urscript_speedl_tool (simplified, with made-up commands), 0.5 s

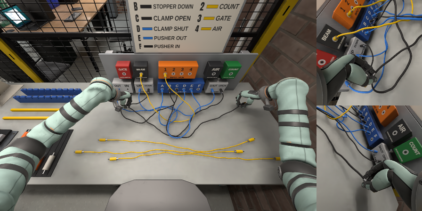R 428 477 380, 10 99 -1, -54 6 84, 6, tips 13 29 105, 20 46 106, 5 49 105. L -164 482 379, -10 99 -2, -54 -7 -84, 6, tips 13 -28 105, 19 -46 105, 5 -47 106. Base. Head 0 45. Camera 551, 0 79 62, 100 0 0

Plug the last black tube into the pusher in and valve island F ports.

right: speedl(in_tool([0.099, 0.119, -0.035, 0.03, -0.04, -0.58]), a=5)
right: rq_move(255)
right: set_thumb([0.000, 0.000, 0.000])
right: set_index([0.000, 0.000, 0.000])
right: set_middle([0.000, 0.000, 0.000])
left: speedl(in_tool([-0.036, -0.034, -0.018, -0.02, -0.06, 0.68]), a=5)
left: rq_move(255)
left: set_thumb([0.000, 0.000, 0.000])
left: set_index([0.000, 0.000, 0.000])
left: set_middle([0.000, 0.000, 0.000])
set_base([0.000, 0.000, 0.000])
set_head([0.00, 0.00])
